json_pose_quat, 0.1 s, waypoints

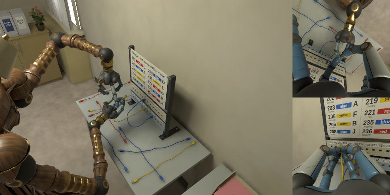R 685 276 1038, 88 45 15, 42 -56 -72, 2, tips 0 -10 177, 11 -1 178, -1 11 178, -11 0 178. L 592 203 1193, 0 -1 -100, -100 3 0, 21, tips 0 20 163, 145 0 158, 0 -20 163, -146 0 158. Base. Camera 358 -826 2049, 33 68 -65, 91 -42 2
{"right": {"position": [0.685, 0.276, 1.038], "rotation": [0.456, -0.641, 0.108, -0.608], "gripper": 0.002, "thumb": [0.000, -0.010, 0.177], "index": [0.011, -0.001, 0.178], "middle": [-0.001, 0.011, 0.178], "ring": [-0.011, 0.000, 0.178]}, "left": {"position": [0.592, 0.203, 1.193], "rotation": [0.003, 0.695, -0.719, 0.002], "gripper": 0.021, "thumb": [0.000, 0.020, 0.163], "index": [0.145, 0.000, 0.158], "middle": [0.000, -0.020, 0.163], "ring": [-0.146, 0.000, 0.158]}, "base": [0.000, 0.000, 0.000]}

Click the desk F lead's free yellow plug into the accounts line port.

{"right": {"position": [0.704, 0.299, 1.038], "rotation": [0.430, -0.650, 0.129, -0.613], "gripper": 0.000, "thumb": [0.000, 0.001, 0.170], "index": [-0.010, 0.000, 0.164], "middle": [0.000, -0.009, 0.165], "ring": [0.009, 0.000, 0.165]}, "left": {"position": [0.590, 0.200, 1.197], "rotation": [0.003, 0.701, -0.713, -0.001], "gripper": 0.020, "thumb": [0.000, 0.021, 0.163], "index": [0.146, 0.000, 0.158], "middle": [-0.001, -0.019, 0.162], "ring": [-0.147, 0.000, 0.158]}, "base": [-0.001, 0.000, 0.000]}
